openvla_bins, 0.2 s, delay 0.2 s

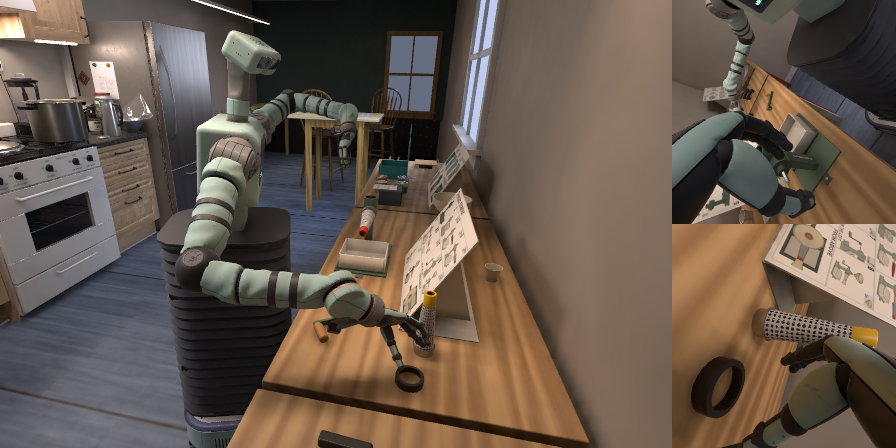R 157 263 770, 51 85 -17, 67 -27 69, 80, tips 13 -7 104, 20 85 106, 5 86 105. L 46 -235 1457, 20 93 31, 28 -36 89, 45, tips 13 -10 104, 20 -68 106, 6 -68 105. Base. Camera 598, 2 -93 -37

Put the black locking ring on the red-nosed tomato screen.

126 136 128 127 129 127 253 128 128 128 128 128 128 128 128 128 128 128 128 128 128 128 143 128 128 128 128 128 128 128 128 128 128 128 128
